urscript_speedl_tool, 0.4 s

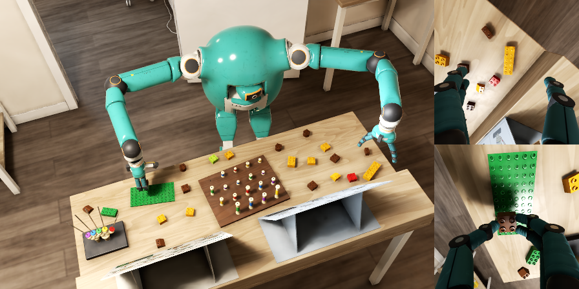R -405 1524 981, 0 100 -1, 11 -1 -99, 25, tips 0 -20 144, 12 22 145, -12 22 145. L 566 1453 1050, 1 100 0, 77 -1 -64, 126, tips 0 75 145, 12 -74 147, -12 -74 147. Base. Camera 2362, -5 79 61, 100 6 0

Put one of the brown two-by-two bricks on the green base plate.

speedl(in_tool([-0.090, 0.028, 0.061, -0.01, 0.00, 0.00]), a=5) # right
rq_move(234) # right
set_thumb([0.000, 0.000, 0.000]) # right
set_index([0.000, 0.000, 0.000]) # right
set_middle([0.000, 0.000, 0.000]) # right
speedl(in_tool([0.000, 0.000, 0.000, 0.00, 0.00, 0.00]), a=5) # left
rq_move(0) # left
set_thumb([0.000, 0.000, 0.000]) # left
set_index([0.000, 0.000, 0.000]) # left
set_middle([0.000, 0.000, 0.000]) # left
set_base([0.000, 0.000, 0.000])
